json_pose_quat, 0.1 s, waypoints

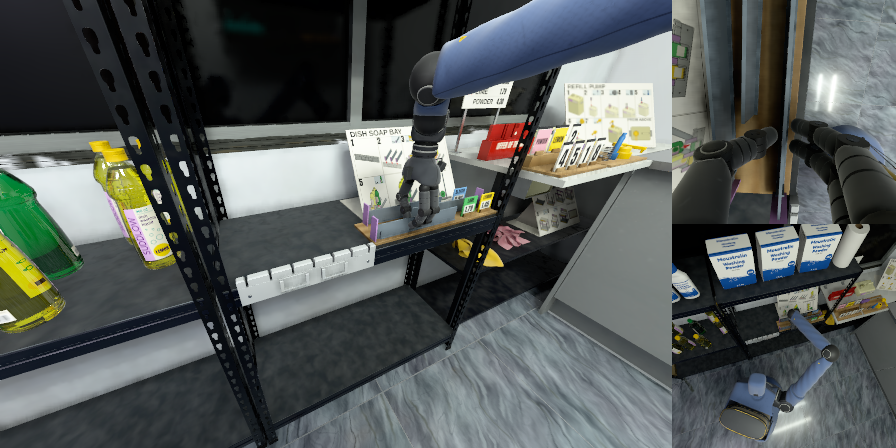R 756 -51 50, 0 0 -100, -79 -62 0, 15, tips 0 -20 176, 15 18 178, -15 18 178. Base. Head 14 29. Camera 143 20 348, 85 22 -48, 25 -97 0
{"arm": {"position": [0.756, -0.051, 0.050], "rotation": [0.000, 0.899, -0.437, 0.002], "gripper": 0.015, "thumb": [0.000, -0.020, 0.176], "index": [0.015, 0.018, 0.178], "middle": [-0.015, 0.018, 0.178]}, "base": [0.000, 0.000, 0.000], "head": [0.249, 0.499]}

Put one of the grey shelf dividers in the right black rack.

{"arm": {"position": [0.757, -0.052, 0.051], "rotation": [0.002, 0.896, -0.443, 0.002], "index": [0.015, 0.018, 0.179], "middle": [-0.015, 0.018, 0.179]}, "base": [0.000, 0.000, -0.001]}
